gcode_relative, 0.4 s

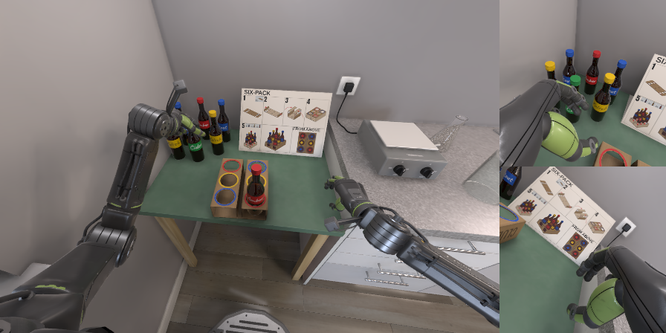R 487 -219 133, 47 6 -88, 87 11 47, 44, tips 15 17 124, 24 76 125, 6 76 125, -10 40 66, -22 39 60. L 610 239 276, 48 -46 -74, -71 -71 -2, 43, tips 15 -18 124, 24 -76 126, 6 -76 126, -10 -40 66, -21 -39 59. Base. Head 6 45. Camera 104 8 626, 70 8 -71, 11 -99 0

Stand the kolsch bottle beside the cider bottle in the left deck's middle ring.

T2 G91 G1 X40.6 Y65.2 Z1.2 A-2.0 B-1.0 C14.5 S43.3
